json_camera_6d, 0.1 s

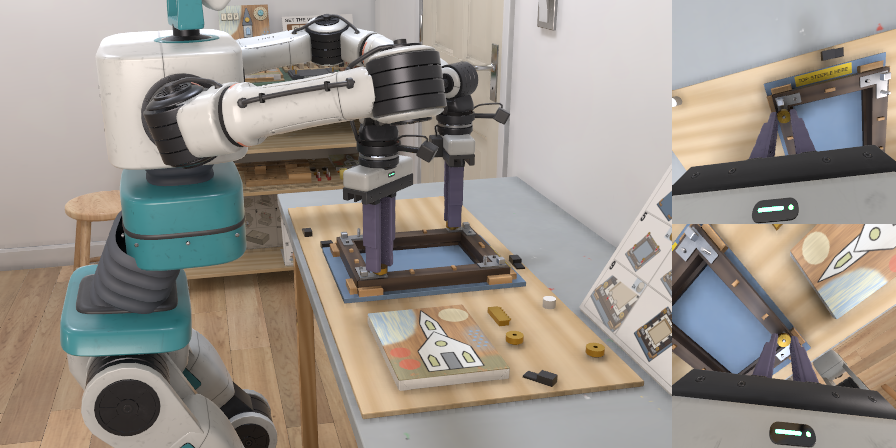R 72 61 1329, 2 94 33, -62 27 -73, 24. L 220 -12 1526, 2 94 34, 7 33 -94, 24. Base. Camera 1350, -3 -94 -33
{"right": {"position": [0.072, 0.061, 1.329], "rotation": [0.783, 0.188, -0.593, -0.622, 0.274, -0.734], "gripper": 0.024}, "left": {"position": [0.220, -0.012, 1.526], "rotation": [0.997, -0.046, 0.056, 0.068, 0.335, -0.940], "gripper": 0.024}, "base": [0.000, 0.000, 0.000]}

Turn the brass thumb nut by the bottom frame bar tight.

{"right": {"position": [0.071, 0.061, 1.329], "rotation": [0.439, 0.289, -0.851, -0.898, 0.166, -0.407], "gripper": 0.021}, "left": {"position": [0.220, -0.012, 1.526], "rotation": [0.931, 0.100, -0.352, -0.365, 0.323, -0.873], "gripper": 0.021}, "base": [0.000, 0.000, 0.000]}
